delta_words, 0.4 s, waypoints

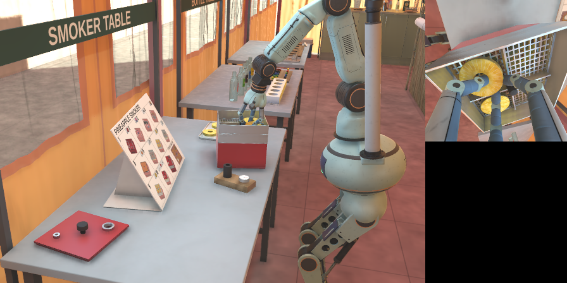R 167 603 1752, -16 97 17, -70 -23 67, 26, tips 0 -22 146, 18 10 146, -18 10 147. Base. Camera 785, 1 37 93, 100 -2 0

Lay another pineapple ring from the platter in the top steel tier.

R right 0 open 5t500497500i503502500m497502500 B500500500
